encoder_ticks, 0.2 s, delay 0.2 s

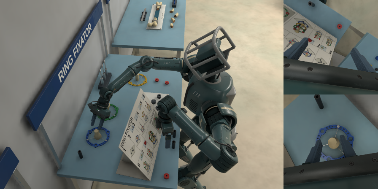R joints 104 3 -127 47 -44 41 -18, 688 9 100, 40 42 -82, 73 -68 1, 46. L joints 142 62 -106 114 -56 108 -127, 334 279 296, 0 0 -100, 0 100 0, 110. Torso joints 351. Base. Camera 503 971 1245, -7 -72 -69, -99 13 -3
3226,2084,605,2583,1546,2514,1841,46,3666,2759,839,3340,1415,3280,607,110,351,0,0,2048

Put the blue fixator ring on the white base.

3212,2076,603,2570,1542,2507,1839,46,3666,2759,839,3340,1414,3280,607,110,351,0,0,2048
